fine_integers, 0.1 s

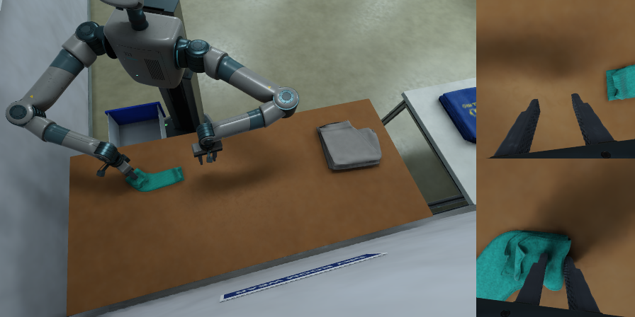R 546 -44 837, 5 10 -99, -46 -88 -11, 28. L 428 337 944, 4 -6 -100, 49 -87 7, 54. Base. Camera 847 528 2034, -39 -4 -92, -18 98 4
54601,-4360,83736,-29445,7291,-441,2823,42813,33677,94379,29739,7752,302,5424,0,0,0

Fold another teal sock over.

54641,-4249,83336,-29498,7311,-368,2624,42862,33673,94376,29743,7753,298,5424,3,-1,0
